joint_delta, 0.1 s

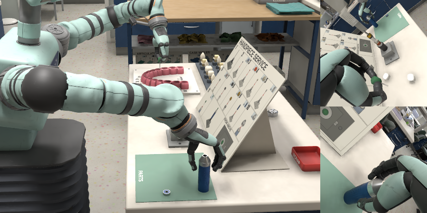R joints 115 93 -114 113 -123 50 -139, 533 -355 68, 1 -3 -100, 100 0 1, 37, tips 12 15 105, 20 64 105, 5 65 106. L joints 85 71 -47 113 131 -83 18, 455 128 185, 0 0 -100, -34 94 0, 3, tips 16 -27 90, 16 -48 92, 5 -38 54. Torso joints 210. Base. Camera 367 -1280 642, 6 91 -40, 100 -6 0

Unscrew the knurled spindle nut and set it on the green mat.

R520509508501521525470501t500500500i500500500m500500500 L500501500501500500500497t500496499i500504498m500500500 B500500500
